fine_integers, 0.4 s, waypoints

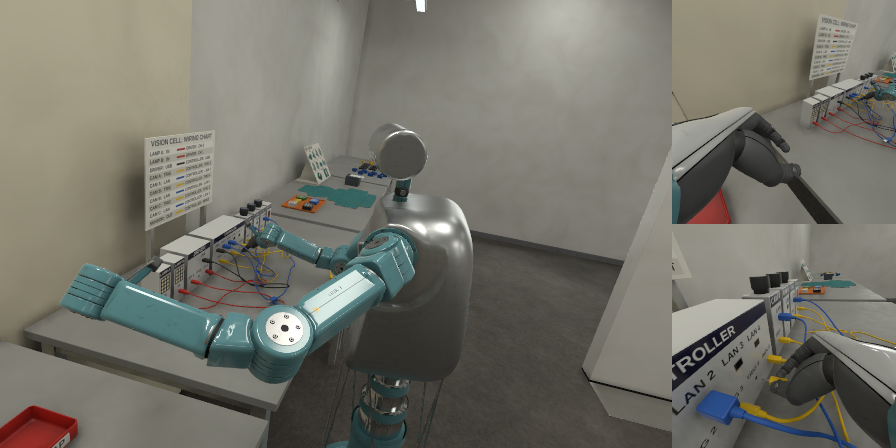R 647 -384 47, 70 -3 -72, -4 -100 0, 0, tips 16 38 123, 17 58 125, 7 45 63. L 517 402 232, -23 -63 -74, -94 34 0, 12, tips 15 -28 125, 15 -66 125, 6 -43 74. Base. Camera 50 1013 694, 16 -94 -31, -97 -22 14
64673,-38394,4659,28942,-618,11771,0,1613,3814,12342,1669,5813,12463,659,4469,6270,51672,40234,23222,14279,-20349,5433,1168,1514,-2799,12459,1531,-6593,12522,639,-4342,7433,0,0,0

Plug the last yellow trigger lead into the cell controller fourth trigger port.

65280,-38218,4670,28786,-1150,11894,0,2118,6995,10653,2196,2674,10742,654,4424,6289,51671,40236,23221,14279,-20348,5432,1199,1529,-2797,12464,1516,-6565,12519,634,-4352,7453,-1,0,0
